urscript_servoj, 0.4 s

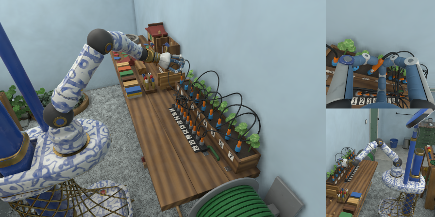R joints -10 38 33 94 68 -58 19, 708 219 268, 92 -21 -33, -16 -97 17, 6, tips 0 -14 131, 7 8 130, -5 8 130. Torso joints 521. Base. Camera 278 -726 750, 24 76 -61, 95 -32 -3
servoj([-0.1751, 0.6650, 0.5673, 1.6328, 1.1942, -1.0095, 0.3289])
rq_move(243)
set_thumb([0.000, -0.014, 0.131])
set_index([0.007, 0.008, 0.130])
set_middle([-0.005, 0.008, 0.130])
set_torso([0.521])
set_base([0.000, 0.000, 0.0000])

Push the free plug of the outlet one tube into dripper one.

servoj([-0.1696, 0.9099, 0.4667, 1.7925, 0.5077, -1.2519, 0.9691])
rq_move(229)
set_thumb([0.000, 0.008, 0.113])
set_index([-0.017, -0.009, 0.102])
set_middle([0.017, -0.010, 0.102])
set_base([0.000, 0.000, 0.0002])
